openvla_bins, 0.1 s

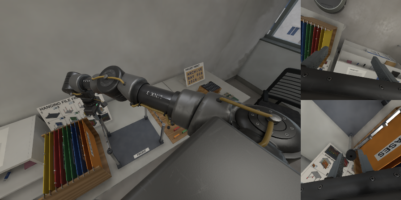R -325 98 726, 0 68 73, -4 73 -68, 36. L -569 281 199, 0 68 73, -79 45 -42, 110. Base. Head -38 47. Camera 873, 0 -68 -73

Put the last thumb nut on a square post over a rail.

130 121 120 128 128 128 84 128 128 128 128 128 128 255 128 128 128 128 128
